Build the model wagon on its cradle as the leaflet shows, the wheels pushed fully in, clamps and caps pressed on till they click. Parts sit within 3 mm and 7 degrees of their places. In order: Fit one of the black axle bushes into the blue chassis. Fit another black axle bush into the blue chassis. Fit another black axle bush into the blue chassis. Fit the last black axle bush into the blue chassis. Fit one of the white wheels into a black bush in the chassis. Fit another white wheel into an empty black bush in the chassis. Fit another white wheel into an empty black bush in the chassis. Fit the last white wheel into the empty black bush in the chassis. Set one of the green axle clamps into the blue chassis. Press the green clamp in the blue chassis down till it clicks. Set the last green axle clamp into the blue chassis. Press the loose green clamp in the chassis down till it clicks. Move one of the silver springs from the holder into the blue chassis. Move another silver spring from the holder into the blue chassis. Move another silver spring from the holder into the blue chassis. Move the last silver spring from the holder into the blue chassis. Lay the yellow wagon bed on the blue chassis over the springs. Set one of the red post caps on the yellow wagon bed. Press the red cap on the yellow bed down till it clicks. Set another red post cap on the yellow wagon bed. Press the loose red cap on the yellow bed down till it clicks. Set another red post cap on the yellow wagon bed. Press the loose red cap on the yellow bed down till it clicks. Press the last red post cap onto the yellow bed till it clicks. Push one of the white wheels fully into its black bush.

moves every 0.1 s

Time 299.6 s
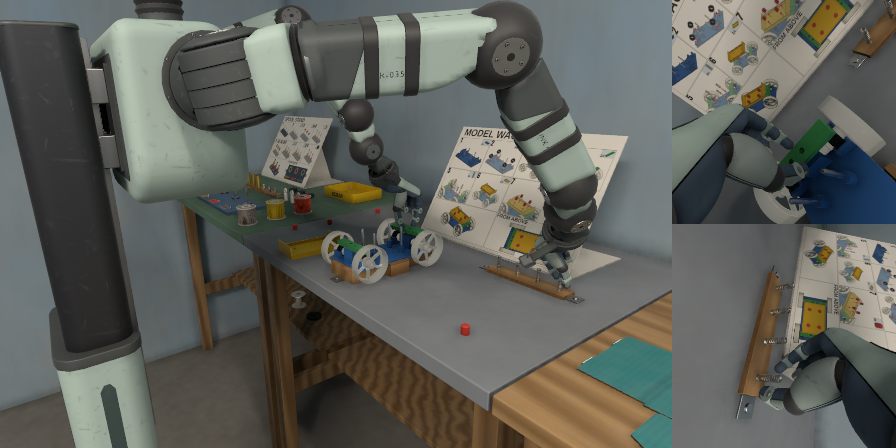C516 R599583440541591507495495600011t513523605i513556606m505537562r491533555e545487385 L536570490500600499415499447012t513478604i513444605m506462553r492464547e479467498

L487501491m500500505r500502505
L494503497m500500505r500502506
L498503500t500501500m500500505r500501505
Lt500501500m500501504
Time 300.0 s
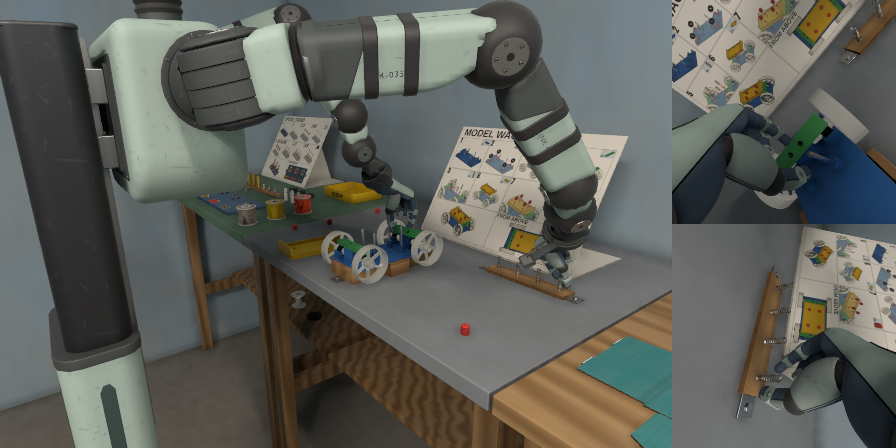C516 R599583439541591507495495600011t513523605i513556606m505537562r491533555e545487385 L533571488500600499415500447018t512482604i513438605m506463559r492466553e479467497

Lm500501503
Li500501500m500500502
Li500501500
hold
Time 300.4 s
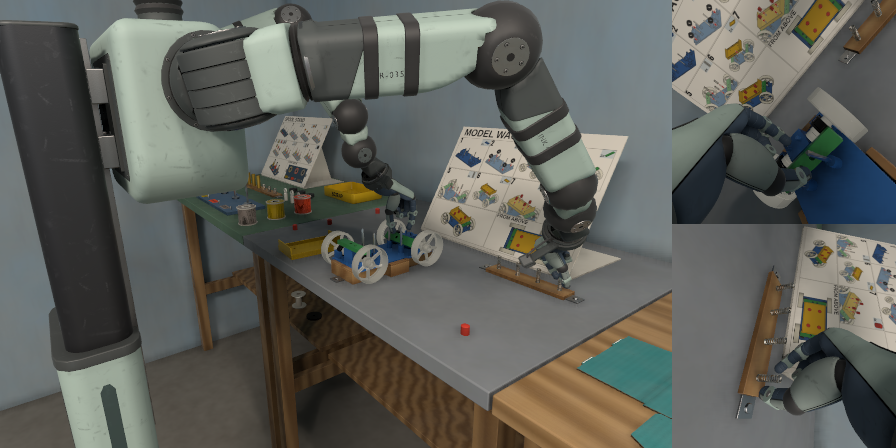C516 R599583440541591507495495600011t513523605i513556606m505537562r491533555e545487385 L533571488500600499415499447018t512482604i513439605m506463562r492466555e479467497

hold
hold
L499502500
L499505500
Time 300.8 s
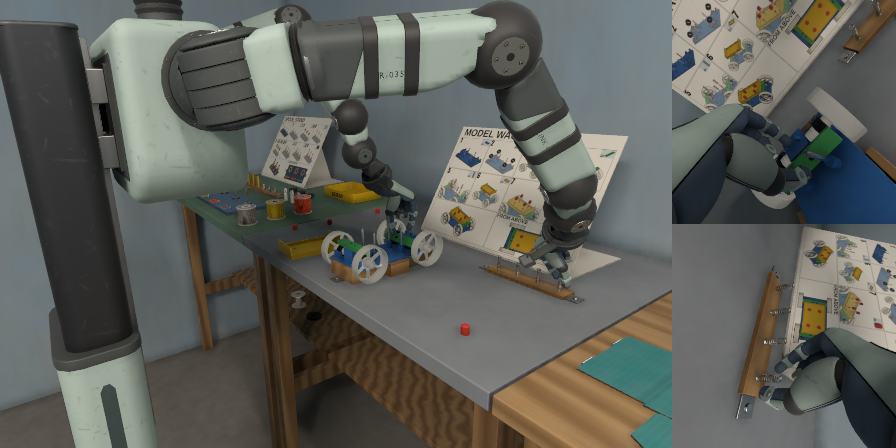C516 R599583440541591507495495600011t513523605i513556606m505537562r491533555e545487385 L533572488500600499415499447018t512482604i513439605m506463562r492466555e479467497

L499506500
L499506500
hold
hold
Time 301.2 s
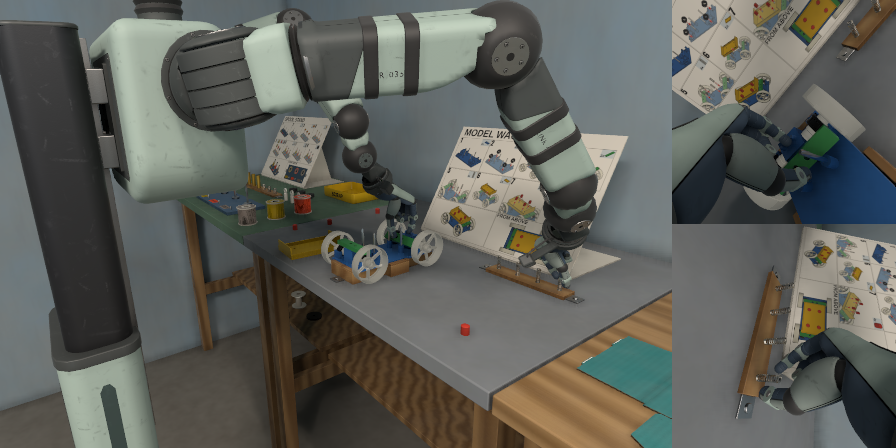C516 R599583440541591507495495600011t513523605i513556606m505537562r491533555e545487385 L534573488500600499415500447018t512482604i513439605m506463562r492466555e480469497

L498501500500500500500
hold
hold
Li500499500
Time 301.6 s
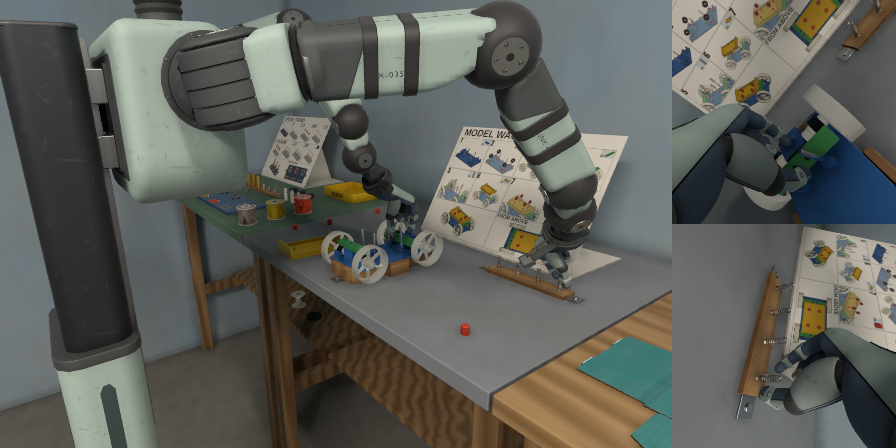C516 R599583439541591507495495600011t513523605i513556606m505537562r491533555e545487385 L534574488501600499415500447018t512482604i513440605m506463562r492466555e480469497

hold
L497502500
L498504500
L498507500
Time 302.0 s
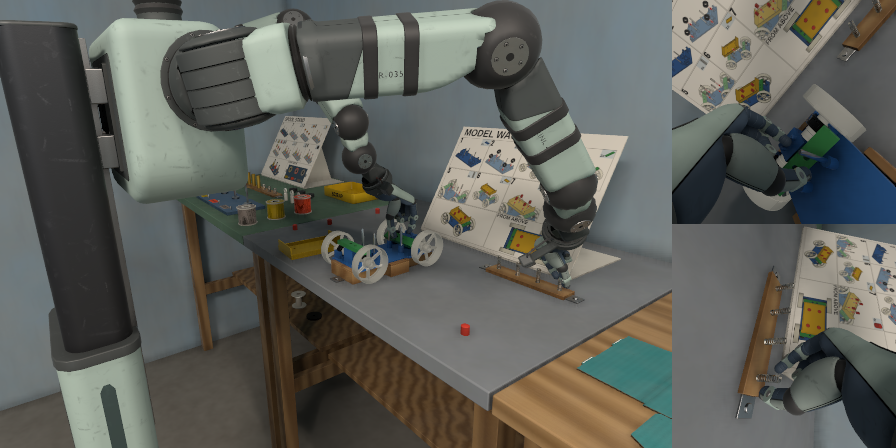C516 R599582439541591507495495600011t513523605i513556606m505537562r491533555e545487385 L534574488501600499415501447018t512482604i513440605m506463562r492466555e480469497

L497509500i500498501
L497511499
L497512499
L496512499i499496501
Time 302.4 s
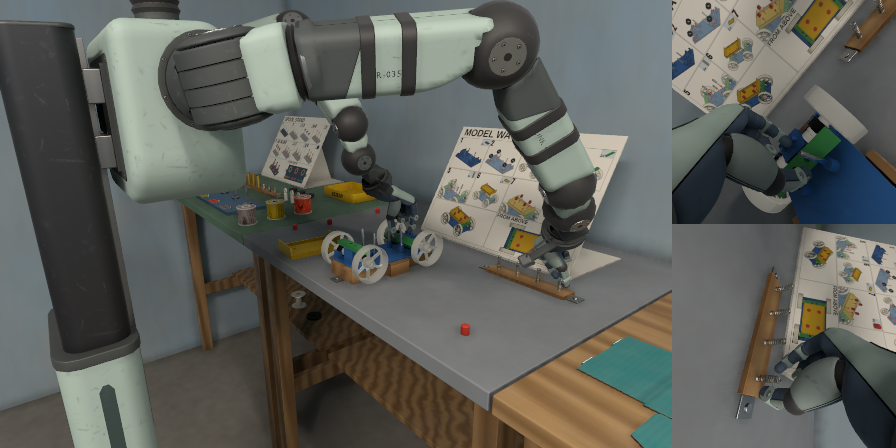C516 R599582439541591507495494600011t513523605i513556606m505537562r491533555e545488385 L534574488503600500415503447017t512482604i513442604m506463562r492466555e480470497

Li499495502
Li499494502
Li500493502
Li500492502
L495508499498500504500
L494499498498500506500i500491502
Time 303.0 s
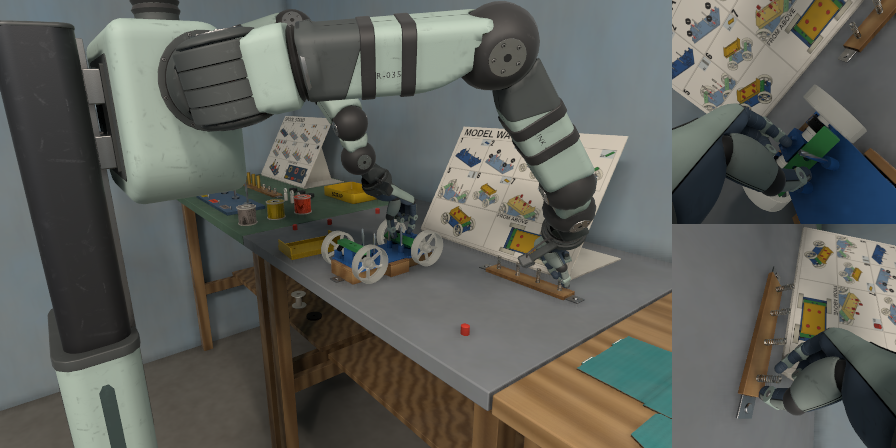C516 R599583439541591507495495600011t513523605i513556606m505537562r491533555e545488385 L534574488501600499415501447018t512482604i513439606m506463562r492466555e480470497

L494492498498500506500
hold
L497495499i500502499
Li500505499
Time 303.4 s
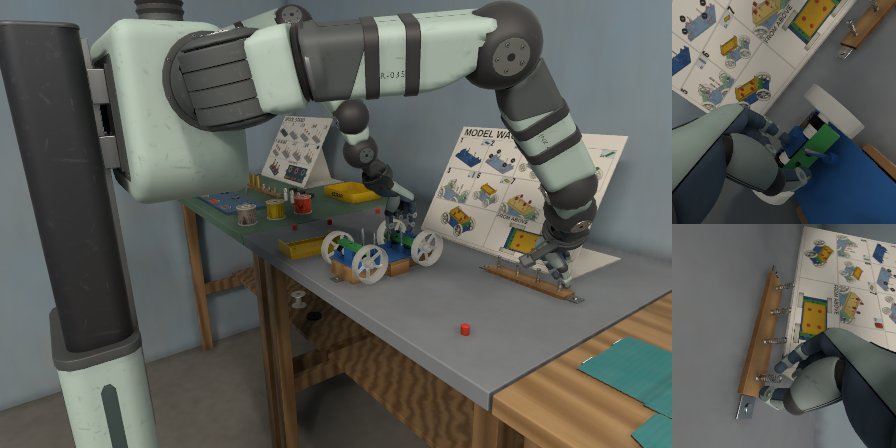C516 R599583440541591507495495600011t513523605i513556606m505537562r491533555e545487385 L533572487497600498415497447020t512482604i513435606m506463562r492466555e479467497

Li500505499
Le499505507
L499501500e498515518
L499501500499500500500e496521526
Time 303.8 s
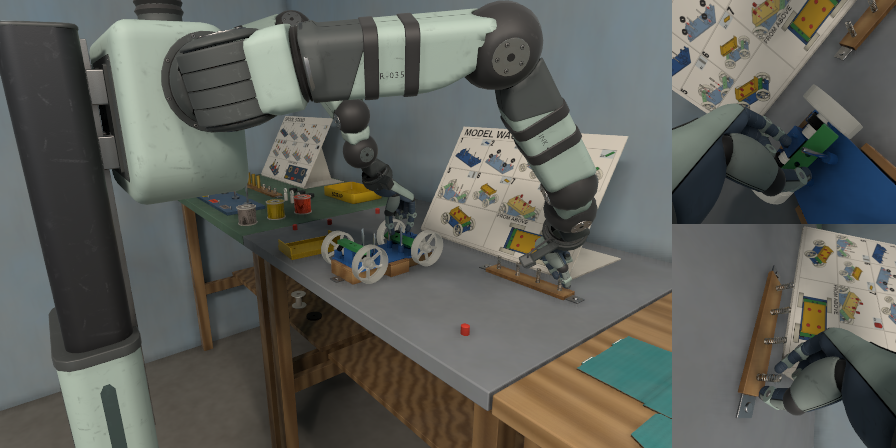C516 R599583439541591507495495600011t513523605i513556606m505537562r491533555e545487385 L533572487497600498415496447019t512482604i513438606m506463562r492466555e478469500

Le495525527
L498500500e495529525
L498500499e495529521
L498500499e494531519
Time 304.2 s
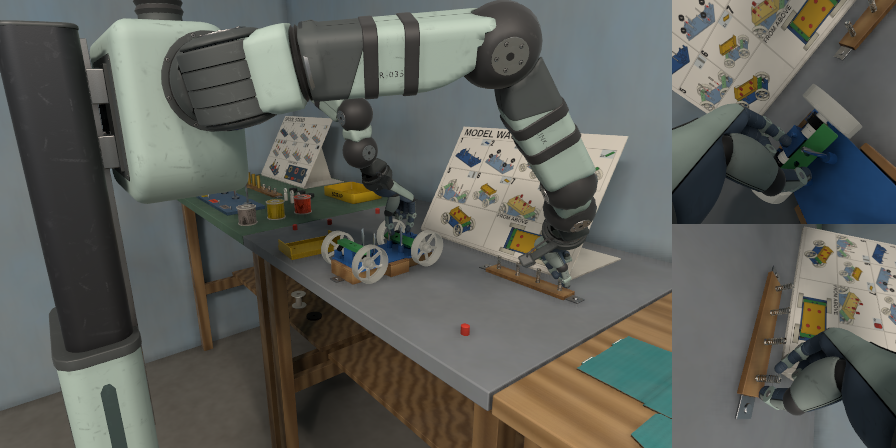C516 R599583440541591507495495600011t513523605i513556606m505537562r491533555e545487385 L533571487497600497415496447019t512482604i513438606m506463562r492466555e476480512

L498501499e495533516
L498501499e495532513
Le494532511
L498499499i500502500e494530508
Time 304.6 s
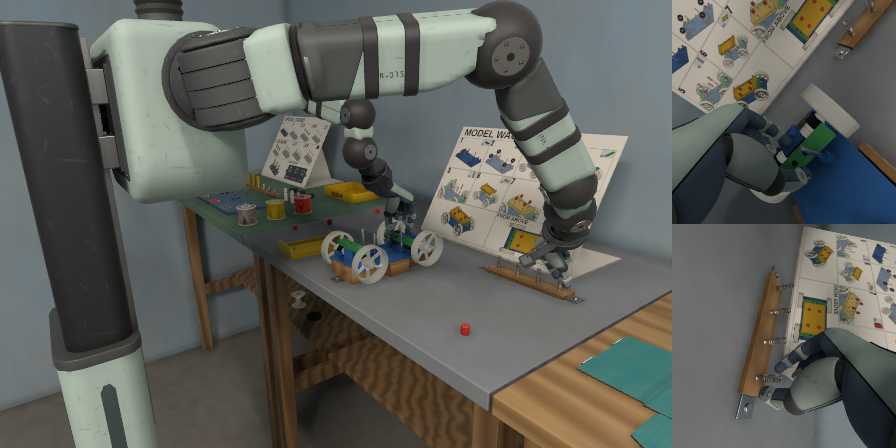C516 R599583440541591507495495600011t513523605i513556606m505537562r491533555e545487385 L533572488497600497415496447019t512482604i513439606m506463562r492466555e474494518

L498496499503500495500t500496500i500504500
L497492500505501489500t500497500i500505499e498496503
L496491499506501486500t501500500i500502500e501488501
L495492499506501486500t500498500i500501500e502489498
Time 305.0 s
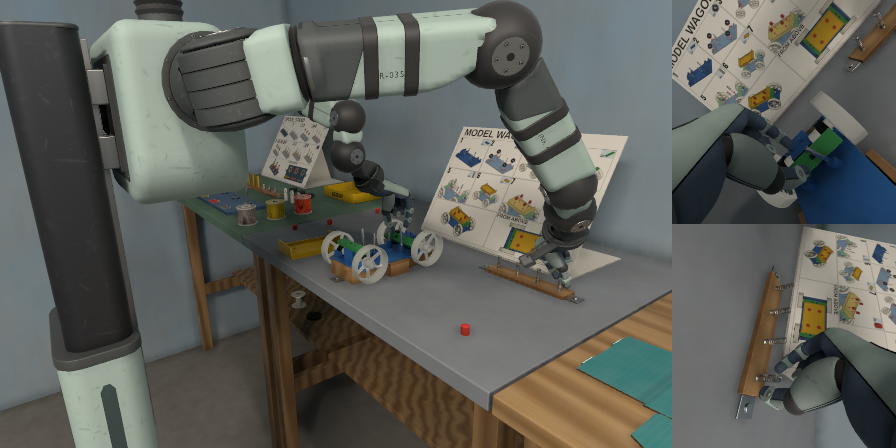C516 R599583439541591507495495600011t513523605i513556606m505537562r491533555e545487385 L532569488514599504416514448015t513481604i513442605m506463562r492466555e473495519

L496494499506501486500t500497500i500503500e503496497
L496496499506501486500t499500500i500501500e501508498
L496497499506501486500t500499500e501513497
L496497499506501486500e501517496
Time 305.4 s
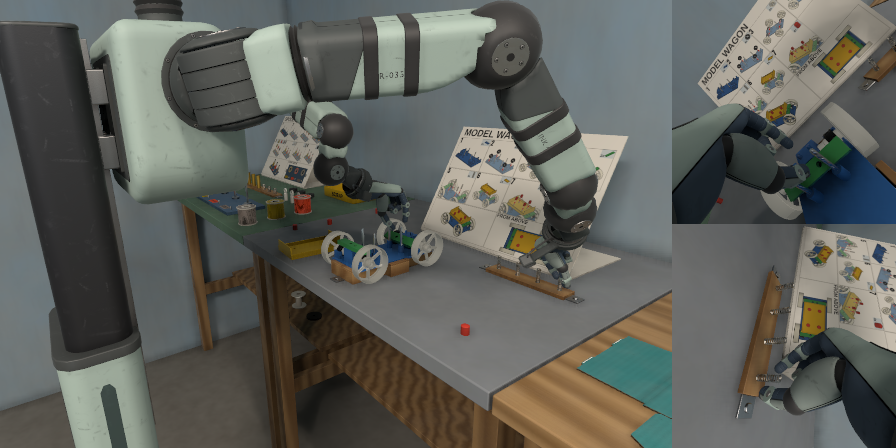C516 R599583440541591507495495600011t513523605i513556606m505537562r491533555e545487385 L532567488535593512420536452013t512479604i513443605m506463562r492466555e473497518

L496497497506502486500e493534503
L495498497506502486500e484543509
L494497500506501485500e486530507
L494495500506500486500e493511504
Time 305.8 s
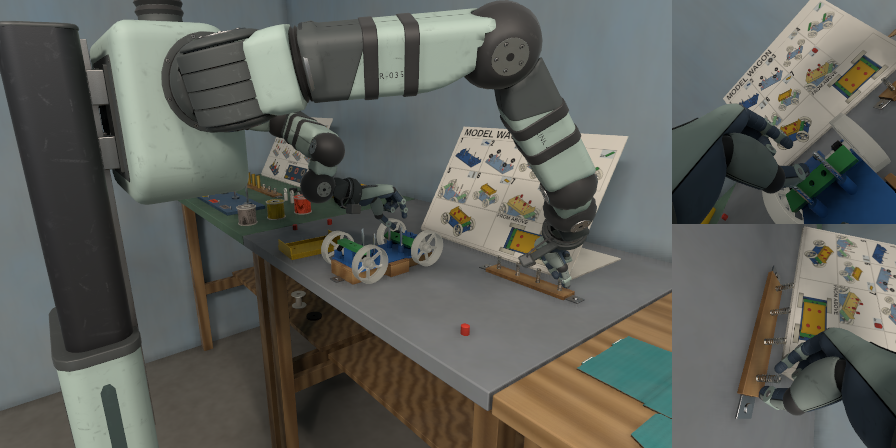C516 R599583440541591507495495600011t513523605i513556606m505537562r491533555e545487385 L532565488554582518429556457012t513479604i513443605m506463562r492466555e469512521

L496496498504500491500
hold
hold
hold
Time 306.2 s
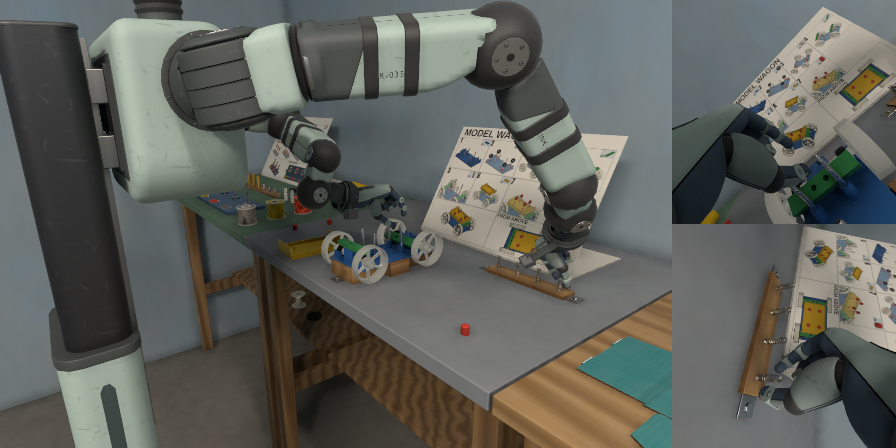C516 R599583439541591507495495600011t513523605i513556606m505537562r491533555e545487385 L532564487558579520432561458012t513479604i513443605m506463562r492466555e468513521

Lm499502500r500502500
Lm499500502r499500503
L498499500m499499503
Lm500499503r499500503
Lm500499503r499500503
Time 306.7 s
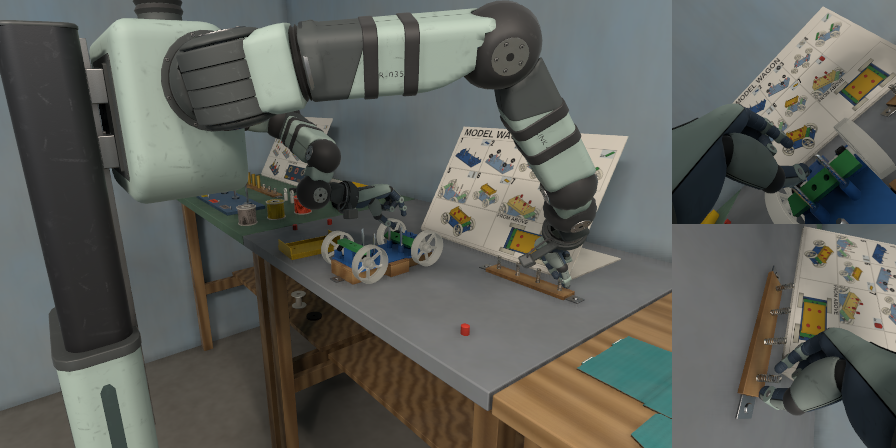C516 R599583440541591507495495600011t513523605i513556606m505537562r491533555e545487385 L532565487558579520432561458012t513479604i513443605m505463565r491467558e468512521

Lm500499503
Lm500499503r499499503
Lm500499503r500499503
Lm500499503r500499503
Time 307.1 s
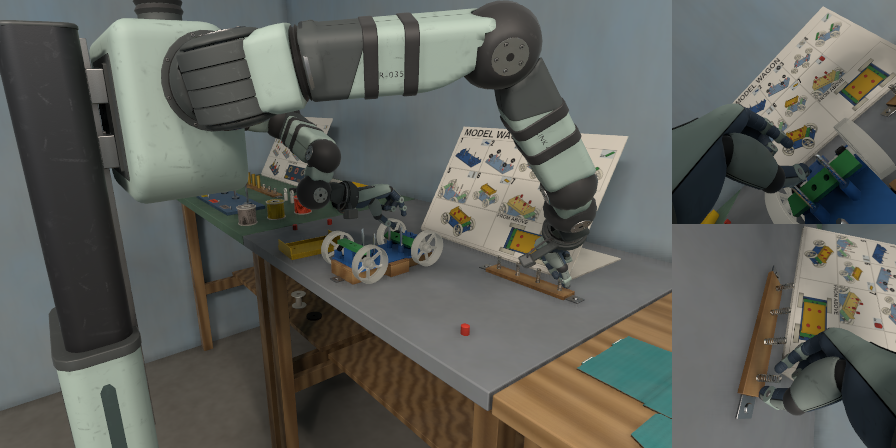C516 R599583440541591507495495600011t513523605i513556606m505537562r491533555e545487385 L532565487558579520432561458013t513479604i513443605m505462569r490466562e468512521

Lm499499503r500499503
Lm499499503r500499503
Lm500498503r500499503
Lt499504500i501498500m501502500r501502500
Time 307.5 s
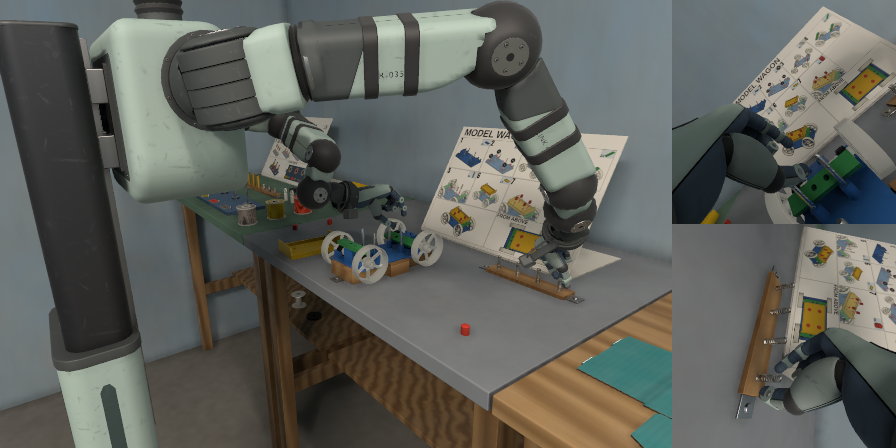C516 R599583440541591507495495600011t513523605i513556606m505537562r491533555e545487385 L532565487558579520432561458014t513479604i513443605m504461572r490465565e468512521

Lm500501501r501500502
Lt500503500m500498503r500499503
Li501498500m500498503r500499503
Li501498500m500498503r499499503
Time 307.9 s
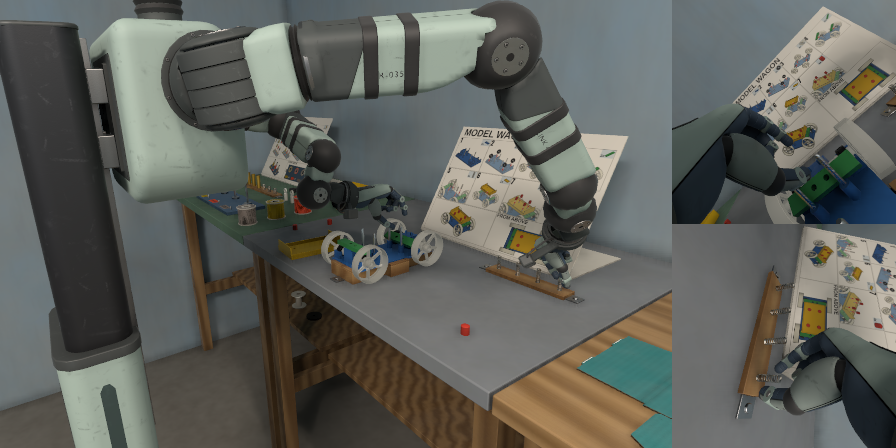C516 R599583440541591507495495600011t513523605i513556606m505537562r491533555e545487385 L532565487558579520432561458019t512482604i514441605m505460575r491465568e468512521

Li502498500m500498503r500498503
hold
Li502499500m500498503r500498503
Lm500498503r500498503
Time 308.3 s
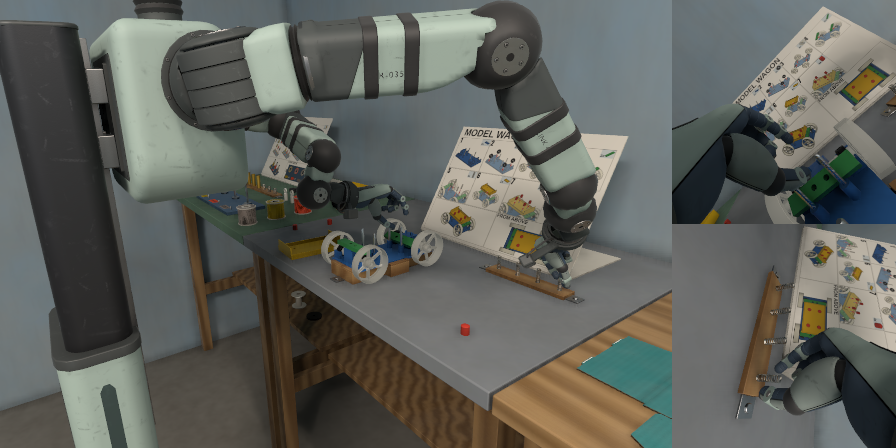C516 R599583440541591507495495600011t513523605i513556606m505537562r491533555e545487385 L532565487558579520432561458021t512482604i516439605m505458578r490463571e468512521

Li502500500m499498503r500498503
Li501500500m499498503r500498503
Lm500497503r500498503
Lm499497503r500498503
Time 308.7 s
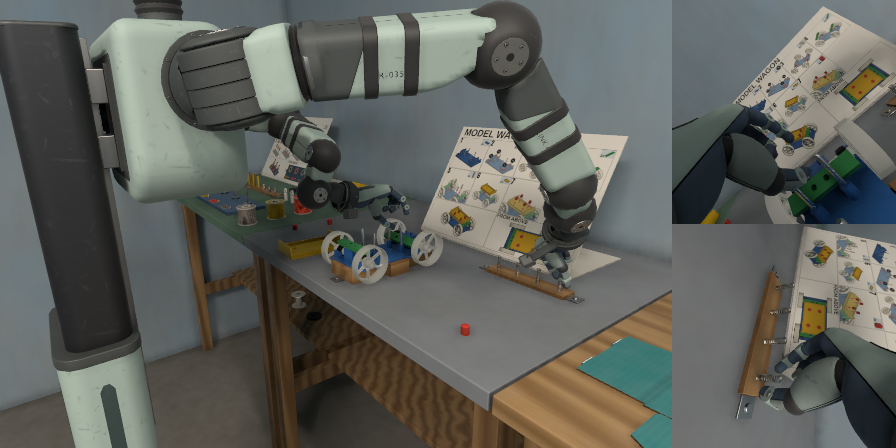C516 R599583440541591507495495600011t513523605i513556606m505537562r491533555e545487385 L532565487558579520432561458022t512482604i518439605m504455582r490461575e468512521

Lm499497503r500498503
Lm500497503r500498503
L498499500499499499500m500497503r499498503
Lm500497503r499498503
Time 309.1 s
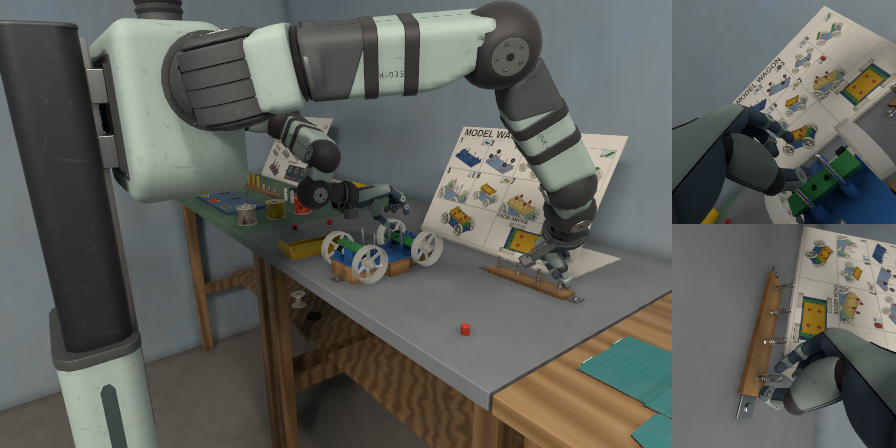C516 R599583440541591507495495600011t513523605i513556606m505537562r491533555e545487385 L532565488559579520433561457024t512482604i518439605m503451586r490459578e468513521

L498500500499499499500m500497502r500497503e500496501
L498499500499499499500m500497502r499497503e500495502
L498499501m500497502e501497500
L499499501500498499500m500497502r500497503e500497500
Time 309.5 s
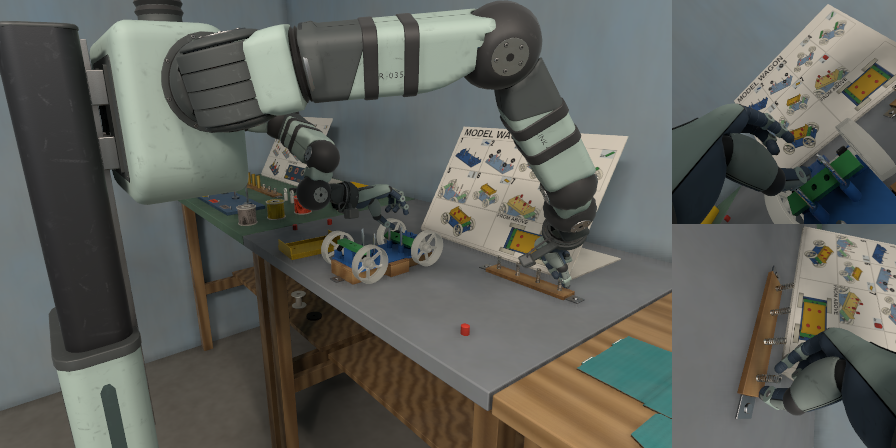C516 R599583440541591507495495600011t513523605i513556606m505537562r491533555e545487385 L532565488559578520434561456026t512482604i518439605m503448588r489456582e467513522

L499499500499498499500m501496502r500497502
L498499500m501496502r500497502
L498499500499499500500m501496502r500497502
Lm500496502r500497502
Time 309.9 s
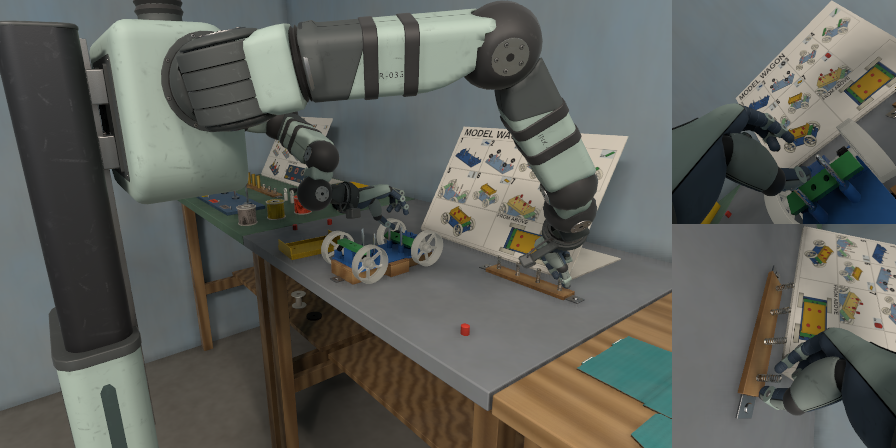C516 R599583439541591507495495600011t513523605i513556606m505537562r491533555e545487385 L532565488559578520435560453028t512482604i518439605m504443591r489452584e467513522

L498499500499499499500m500496502r500497502
L498499500499498499500m500496502r500497502
Lm500496502r500496502
L499499501500499499500m500496502
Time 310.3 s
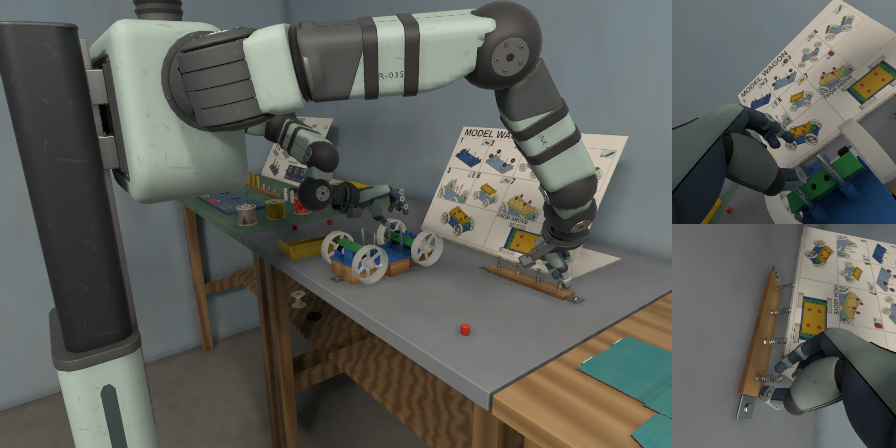C516 R599583440541591507495495600011t513523605i513556606m505537562r491533555e545487385 L532565488559578521437561451030t512482604i518439605m504438593r489448587e466515523

L499499500499499499500m500496501r501496502
L498500500499499499500m500496501r501496502
L498500500499499499500m500496501r501496502
Lm500496501r500496502
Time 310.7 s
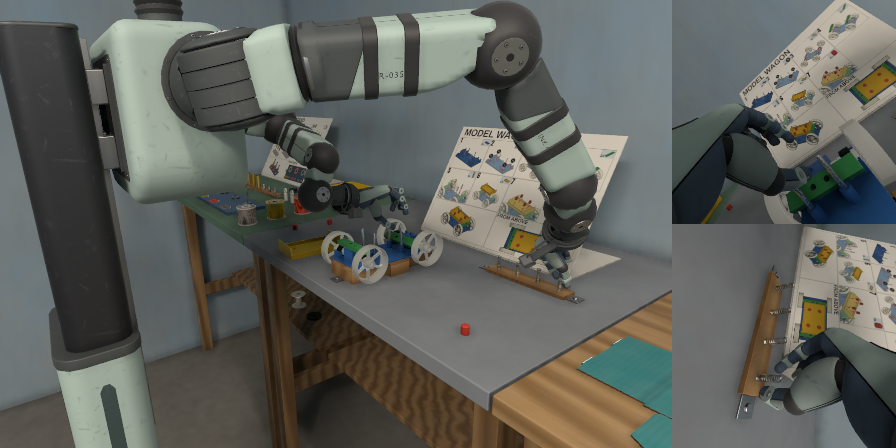C516 R599583440541591507495495600011t513523605i513556606m505537562r491533555e545487385 L532565488560578520439561450033t512482604i518439605m504433595r490443589e465515523

L498499500499499499500m500496501r500496502
L498499500499498499500m500496501r500496501
Lm500496501r500496501
L499499501500499499500r500496501
